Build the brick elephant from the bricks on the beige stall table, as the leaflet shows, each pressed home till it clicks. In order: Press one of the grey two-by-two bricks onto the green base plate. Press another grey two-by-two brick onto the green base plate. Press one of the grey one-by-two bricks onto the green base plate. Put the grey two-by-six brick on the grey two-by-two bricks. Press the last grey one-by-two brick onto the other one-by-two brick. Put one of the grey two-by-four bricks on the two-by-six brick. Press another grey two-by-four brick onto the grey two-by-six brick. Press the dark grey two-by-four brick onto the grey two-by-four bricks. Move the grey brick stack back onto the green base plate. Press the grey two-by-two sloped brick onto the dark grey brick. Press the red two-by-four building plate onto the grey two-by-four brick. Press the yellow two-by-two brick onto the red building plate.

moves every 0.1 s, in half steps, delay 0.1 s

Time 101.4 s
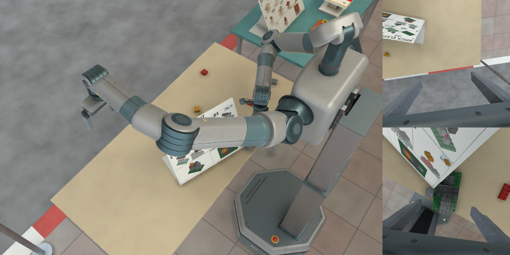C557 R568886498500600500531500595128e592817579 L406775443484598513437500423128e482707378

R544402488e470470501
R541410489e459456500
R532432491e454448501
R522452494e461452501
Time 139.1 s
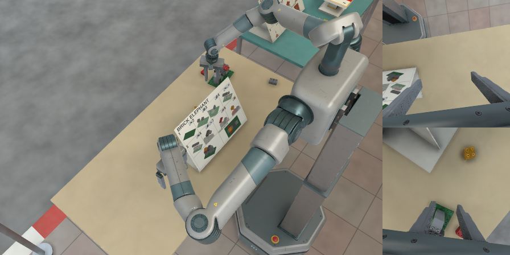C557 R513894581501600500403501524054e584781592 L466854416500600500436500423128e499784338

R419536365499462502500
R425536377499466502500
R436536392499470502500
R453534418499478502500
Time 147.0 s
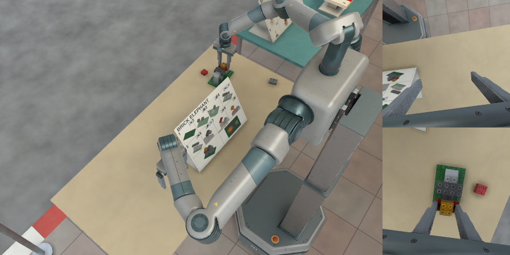C557 R534896615500600500416500555046e605782604 L466854416500600500436500423128e499784338

R512402513500500500540
R517394522500500500540
R520404525500500500540e529440518
R519430523500500500540e519456512
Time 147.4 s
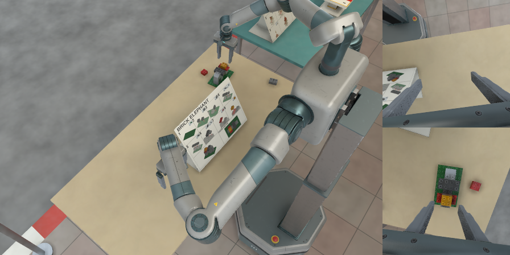C557 R535883617500600500416500555078e609773607 L466854416500600500436500423128e499784338

R517452518500500500540
R510474508498500499513
hold
hold
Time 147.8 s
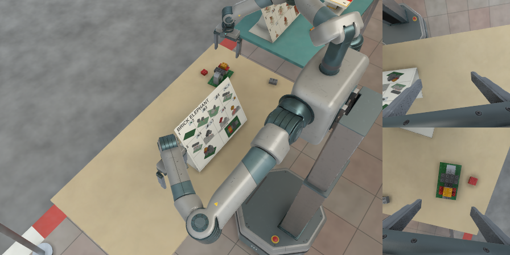C557 R538873620500600500416500555128e613767609 L466854416500600500436500423128e499784338

hold
hold
hold
hold
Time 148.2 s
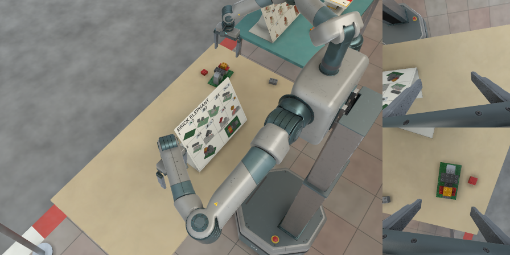C557 R538873620500600500416501555128e613766609 L466854417500600500436500423128e499784338

hold
hold
hold
hold
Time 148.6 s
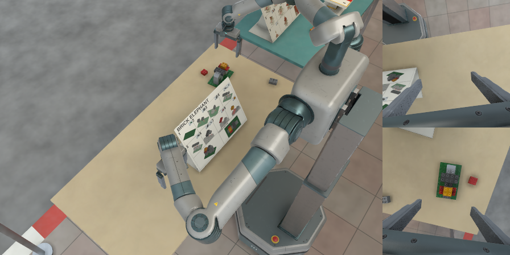C557 R538873620500600500416501555128e613767609 L466854416500600500436500423128e499784338

hold
hold
hold
hold
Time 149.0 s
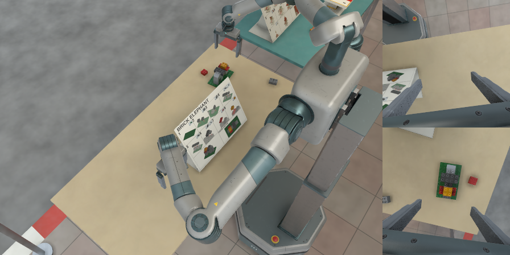C557 R538873620501600500416501555128e613767609 L466854416500600500436500423128e499784338

done
